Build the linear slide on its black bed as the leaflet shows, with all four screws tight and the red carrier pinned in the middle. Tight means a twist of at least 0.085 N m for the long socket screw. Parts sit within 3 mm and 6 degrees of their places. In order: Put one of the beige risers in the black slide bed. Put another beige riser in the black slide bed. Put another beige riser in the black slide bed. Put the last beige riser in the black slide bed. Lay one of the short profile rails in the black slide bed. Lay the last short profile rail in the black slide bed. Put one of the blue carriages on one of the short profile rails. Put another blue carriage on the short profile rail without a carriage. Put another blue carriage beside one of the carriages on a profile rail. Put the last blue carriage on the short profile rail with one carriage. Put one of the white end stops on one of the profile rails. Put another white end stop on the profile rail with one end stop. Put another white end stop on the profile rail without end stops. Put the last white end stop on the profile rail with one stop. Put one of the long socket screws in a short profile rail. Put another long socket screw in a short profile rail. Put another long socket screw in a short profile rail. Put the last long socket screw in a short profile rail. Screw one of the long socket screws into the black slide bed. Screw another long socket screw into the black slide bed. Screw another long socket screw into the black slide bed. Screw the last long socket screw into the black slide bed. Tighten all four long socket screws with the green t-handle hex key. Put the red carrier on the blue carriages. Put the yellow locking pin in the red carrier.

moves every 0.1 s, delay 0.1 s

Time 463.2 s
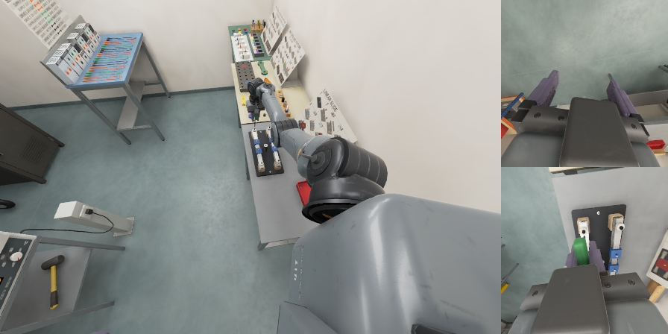C560 R505688436500600500597500524020e530622352 L382682186500600500521500598094e469642176 E423560

hold
R499501500
R498503500
hold
hold
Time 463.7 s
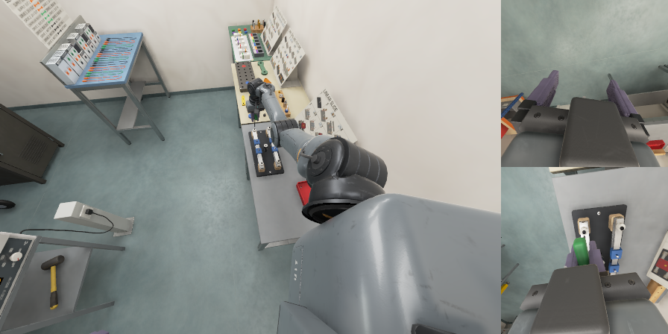C560 R504689436500600500597500524020e530622352 L382682186500600500521500598094e469642176 E423560

hold
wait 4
R500501500500501500500
R500501500500502500500
R500502500500502500500
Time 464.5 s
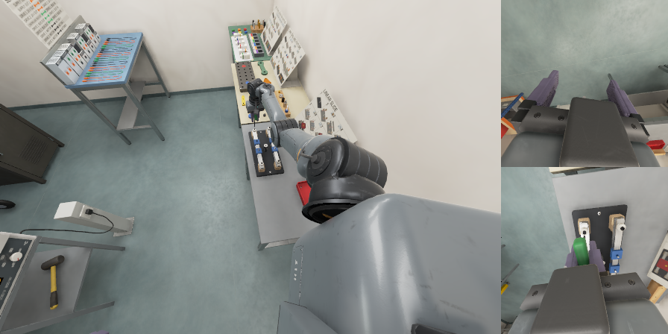C560 R504689436500600500597500523020e530622352 L382682186500600500521500598094e469642176 E423560

R500502500500503500500
R500502500500503500500
R500501500500502500500
R500501500
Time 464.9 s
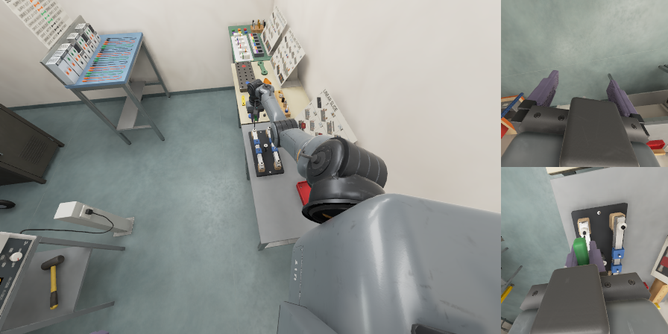C560 R504690436500600500598500519020e530622352 L382682186500600500521500598094e469642176 E423560

R500501501500501500500
R500499500500500500500
hold
R500500500
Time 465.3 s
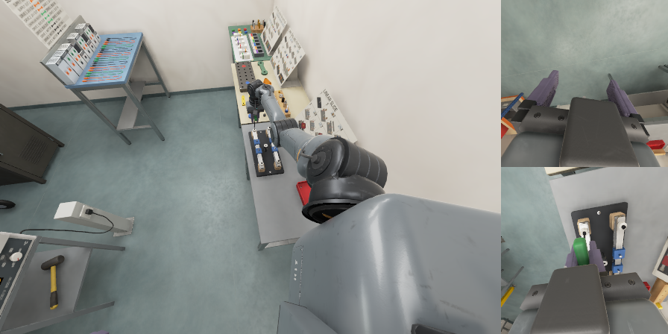C560 R504690436500600500598500518020e530622352 L382682186500600500521500598094e469642176 E423560

hold
hold
R500500500500501500500
R500501500500502500500
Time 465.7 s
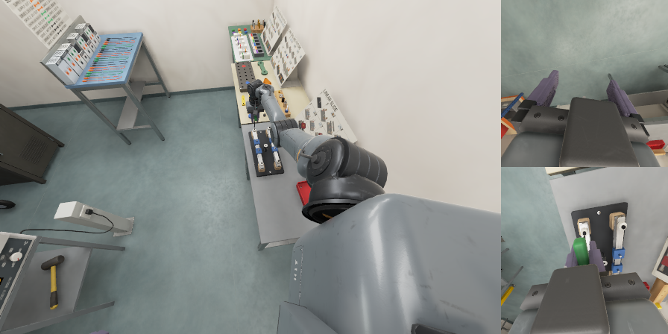C560 R504690436500600500598500518020e530622352 L382682186500600500521500598094e469642176 E423560

R500501500500503500500
R500501500500503500500
R500501500500502500500
R500501500500502500500
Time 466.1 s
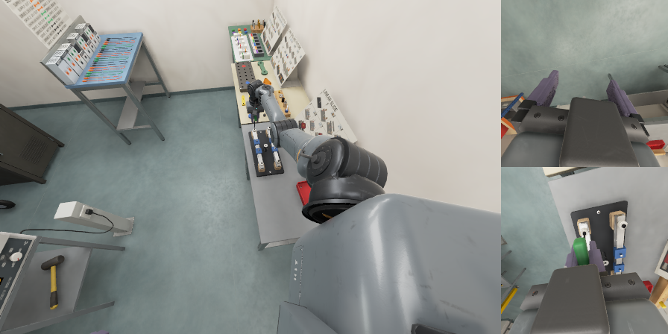C560 R504691436500600500599500514020e530622351 L382682186500600500521500598094e469642176 E423560

R500501500500503500500
R500501500500503500500
R500501500
R500501500500501500500
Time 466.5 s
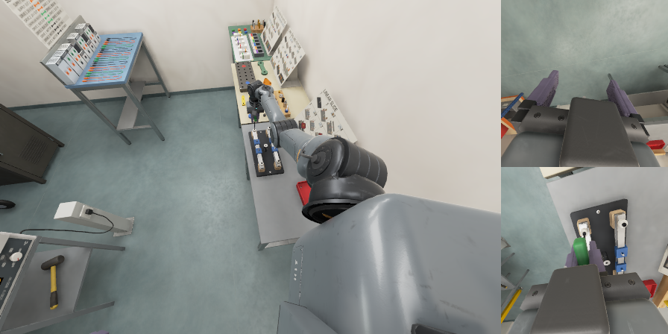C560 R505691436500600500599500510020e530623351 L382682186500600500521500598094e469642176 E423560

hold
R500500501500501500500
hold
R500500500500501500500
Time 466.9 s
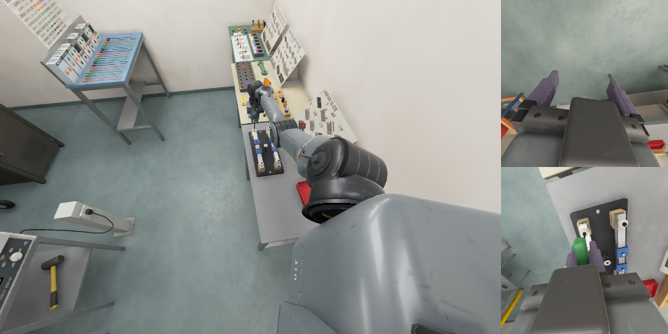C560 R505692436500600500600500509020e530622352 L382682186500600500521500598094e469642176 E423560

R500501500500502500500
R500501500500502500500
R500501501500502500500
R500501500500503500500
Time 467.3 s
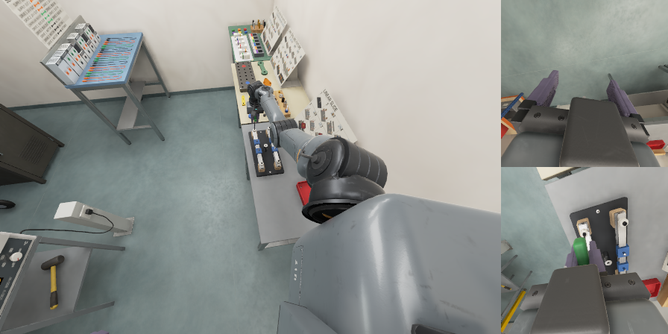C560 R505692436500600500600500506020e530622352 L382682186500600500521500598094e469642176 E423560

R500501500500503500500
R501502500500502500500
hold
R500499500
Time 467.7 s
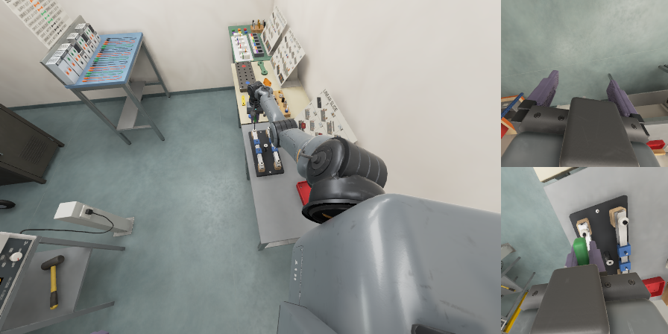C560 R505693436500600500600500503020e530622352 L382682186500600500521500598094e469642176 E423560

hold
hold
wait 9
R500499500
hold
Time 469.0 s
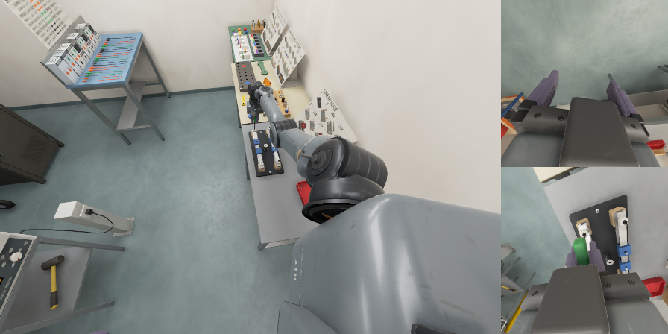C560 R505692436500600500600500503020e529623351 L382682186500600500521500598094e469642176 E423560

hold
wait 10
R500501500
R500502500
R500502500
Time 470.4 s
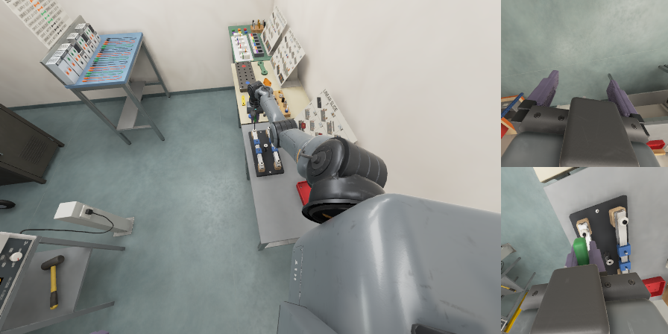C560 R505693436500600500600500503020e530623351 L382682186500600500521500598094e469642176 E423560

R500502500
hold
R500502500
hold
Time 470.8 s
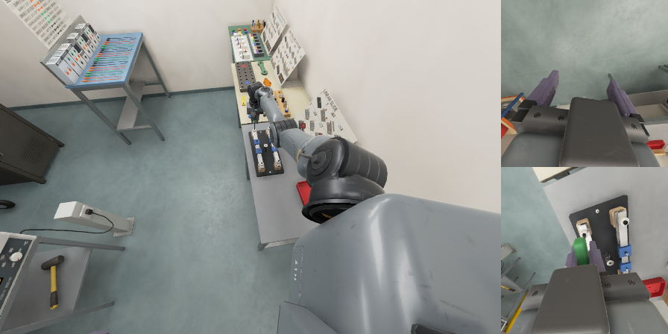C560 R505693436500600500600500503020e530622351 L382682186500600500521500598094e469642176 E423560

R500501500
R500501501
R500502500
R500502500
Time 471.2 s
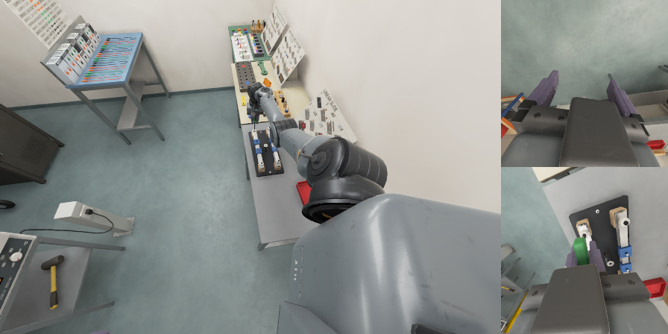C560 R505694436500600500600500503020e529622352 L382682186500600500521500598094e469642176 E423560

R500503500
hold
R500502499
R500500499500500500500
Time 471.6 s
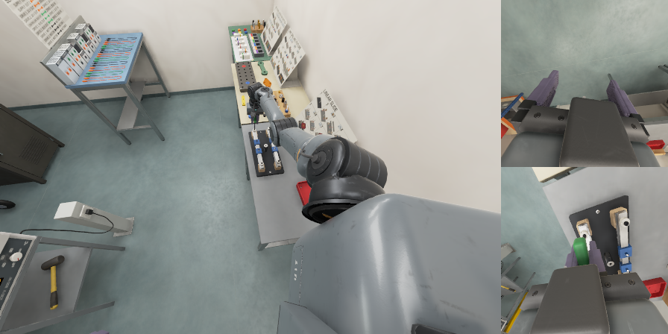C560 R505694436500600500600500503020e529622352 L382682186500600500521500598094e469642175 E423560

hold
hold
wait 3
R500501500
R500502500
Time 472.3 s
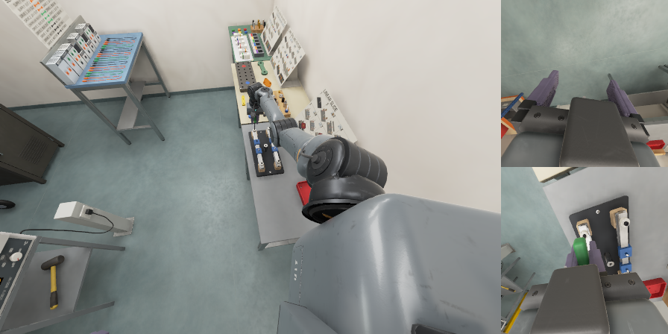C560 R505694436500600500600500503020e529622352 L382682186500600500521500598094e469642175 E423560

R500503500
R500503499
hold
hold
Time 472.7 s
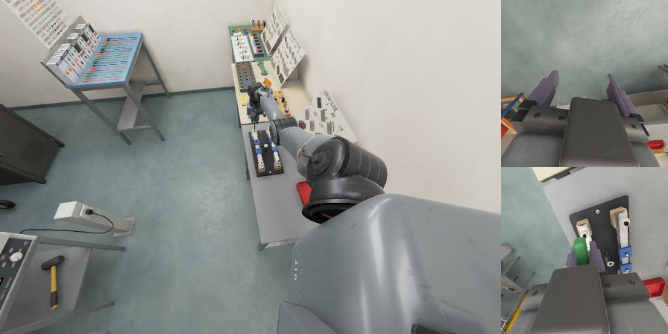C560 R505694436500600499600500503020e529621352 L382682186500600500521500598094e469642175 E423560

R500502499
hold
hold
hold
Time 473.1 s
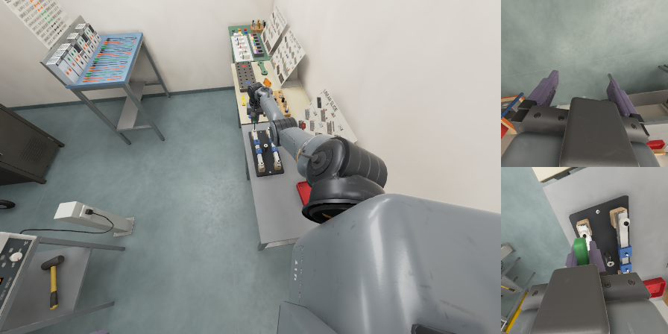C560 R505694436500600499600500503020e529621352 L382682186500600500521500598094e469642175 E423560

R500503499
hold
R500502500
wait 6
R500503499
hold
R500502499
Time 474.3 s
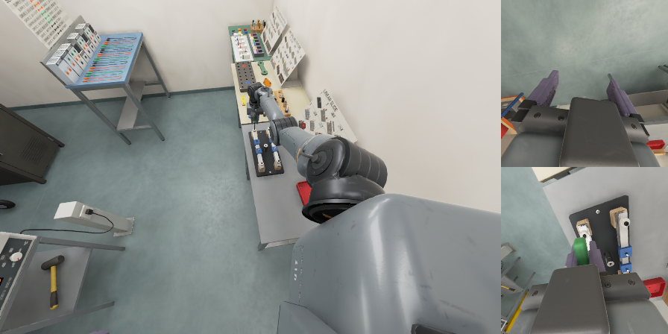C560 R505694436500600499600500503020e529621352 L382682186500600500521500598094e469642176 E423560

hold
R499502499
hold
R500503499
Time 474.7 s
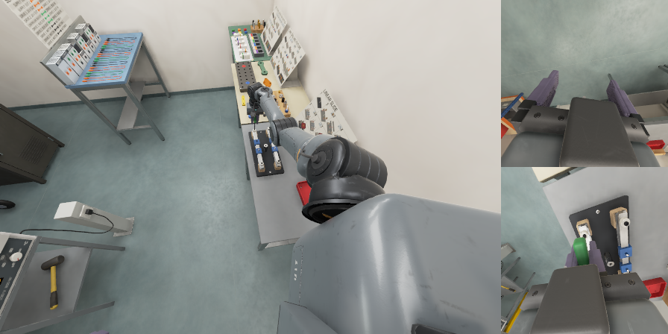C560 R505694436500600500600500503020e529621352 L382682186500600500521500598094e469642176 E423560

hold
R500502499
R501502499
hold
hold
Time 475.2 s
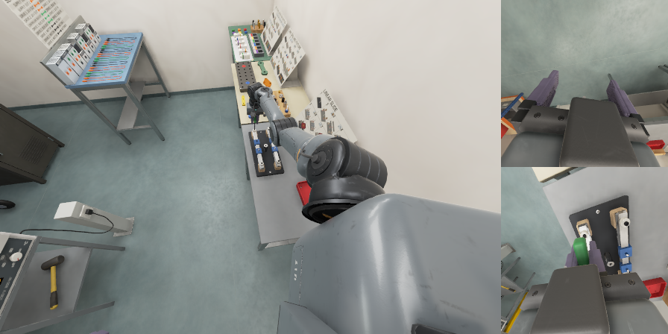C560 R505694436500600500600500503020e529621352 L382682186500600500521500598094e469642175 E423560

R501503499
hold
R500502499
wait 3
R500503499
hold
hold
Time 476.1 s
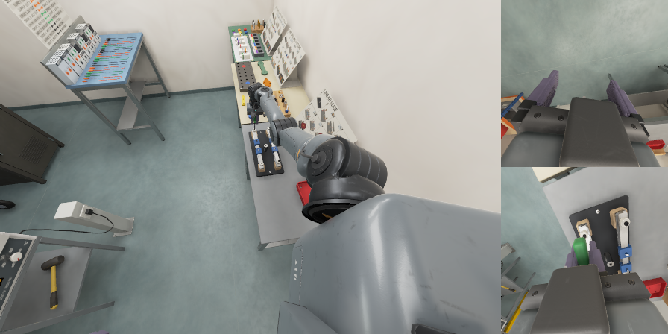C560 R505694436500600499600500503020e529621352 L382682186500600500521500598094e469642175 E423560

R500502499
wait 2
R500500500
R500499500
R500498499501500500500
R500497499502500500500
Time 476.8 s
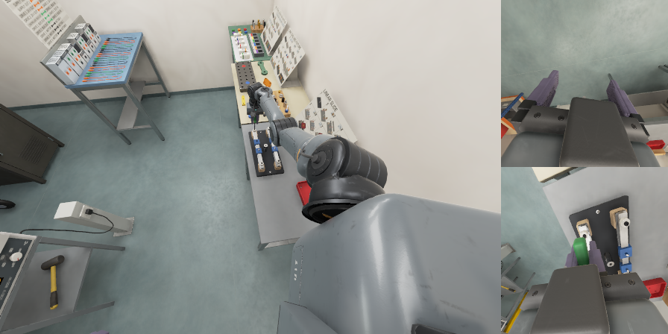C560 R505694436500600500600500503020e529621352 L382682186500600500521500598094e469642176 E423560

R500496499
hold
hold
hold
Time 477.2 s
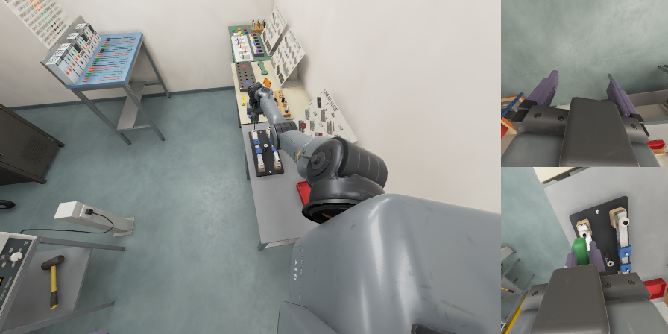C560 R505693436500600501600500503020e530624350 L382682186500600500521500598094e469642176 E423560

R500501500
hold
hold
hold
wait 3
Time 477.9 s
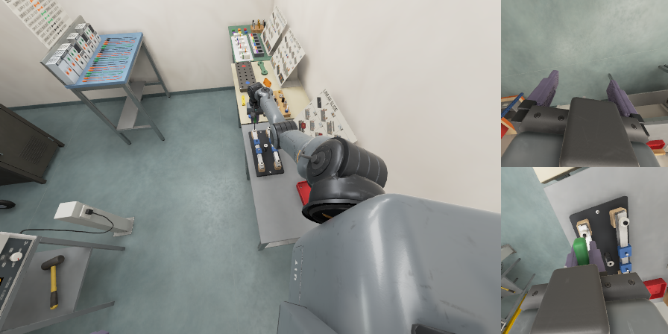C560 R505693436500600501600500503020e530624351 L382682186500600500521500598094e469642176 E423560

hold
hold
hold
hold
R500500499
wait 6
